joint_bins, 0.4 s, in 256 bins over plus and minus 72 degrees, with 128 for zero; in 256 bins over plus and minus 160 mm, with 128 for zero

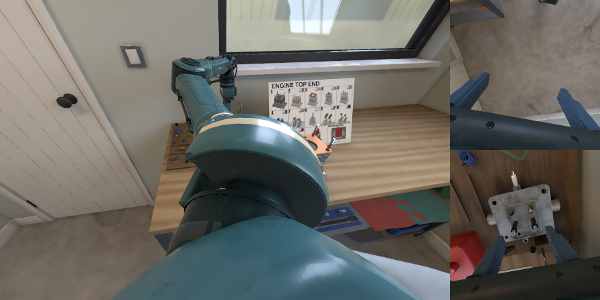R joints 106 49 91 53 -106 -86 57, 194 -772 121, 0 0 -100, 38 -93 0, 64. L joints 114 18 -99 80 -67 93 -119, 488 53 224, 0 0 -100, 0 100 0, 110. Torso joints 367. Base. Head -77 40. Camera 48 -83 454, 17 -75 -64, -98 -22 0

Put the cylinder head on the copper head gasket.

126 128 130 129 129 129 127 149 128 128 128 128 128 128 128 255 128 128 128 128 128 128
